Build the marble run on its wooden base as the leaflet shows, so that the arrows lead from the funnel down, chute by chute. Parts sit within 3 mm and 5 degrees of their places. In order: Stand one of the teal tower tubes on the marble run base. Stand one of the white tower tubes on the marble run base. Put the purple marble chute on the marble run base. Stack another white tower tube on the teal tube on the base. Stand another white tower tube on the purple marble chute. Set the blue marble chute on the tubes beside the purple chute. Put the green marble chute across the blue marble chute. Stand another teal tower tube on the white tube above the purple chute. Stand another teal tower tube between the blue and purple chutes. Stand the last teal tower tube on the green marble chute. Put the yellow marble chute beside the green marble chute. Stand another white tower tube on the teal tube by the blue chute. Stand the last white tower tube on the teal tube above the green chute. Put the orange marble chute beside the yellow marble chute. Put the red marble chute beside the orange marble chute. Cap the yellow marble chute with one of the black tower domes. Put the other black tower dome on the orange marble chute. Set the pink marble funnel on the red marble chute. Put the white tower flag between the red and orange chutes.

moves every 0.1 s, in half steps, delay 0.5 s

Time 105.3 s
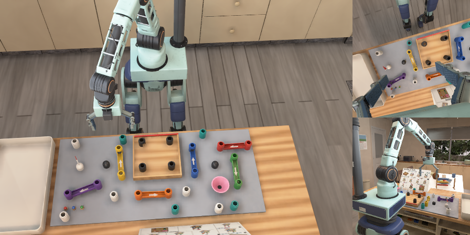C556 R442809450500600501600500506138e468702524

R597542529500502500460
R599542530500502500462
R600544531500502500500
R599544530499504497500
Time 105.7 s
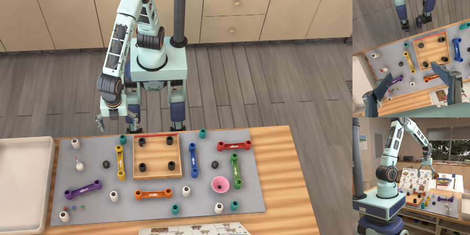C556 R449813452500600501600500505112e470701526

R600544529499504497500
R600544529
R599544530501504498500
R596546531
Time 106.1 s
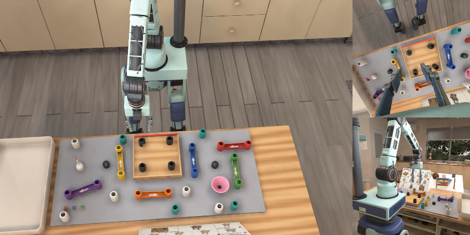C556 R470822459499600501600501504054e474700529

R597548529499504497500
R599548530
R597548529500502500500
R594550530501504498500
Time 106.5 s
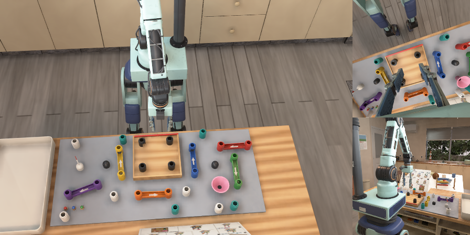C556 R492832466500600500600500501053e479700528

R591550528
R586550525499502497500
R569544521
R553538516
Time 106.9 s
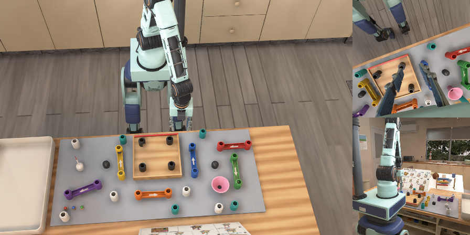C556 R513842472500600500600500498053e487703522

R534532509499502497500
R522528506
R510516504
hold
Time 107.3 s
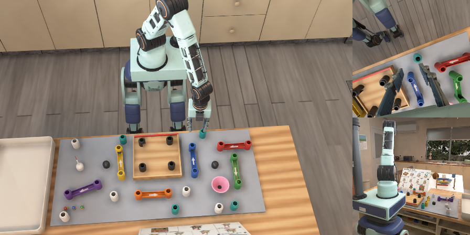C556 R532853479499600501600501496053e500708515

hold
hold
hold
R495524504
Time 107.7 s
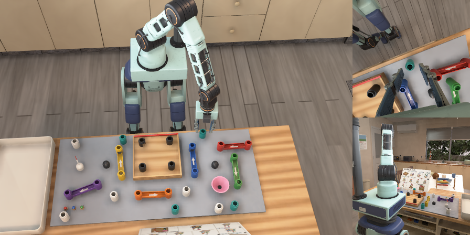C556 R538860481500600500600500495053e508713512

R491548506
R494554506
R498542503
R499524502
hold
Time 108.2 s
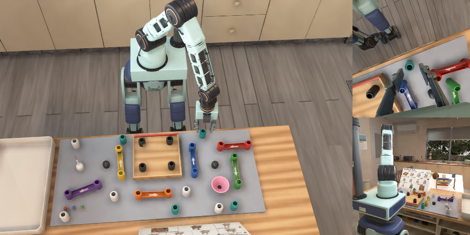C556 R538860481501600500600499495053e508713511

hold
hold
R500500500499500502460
R500500500499500502460
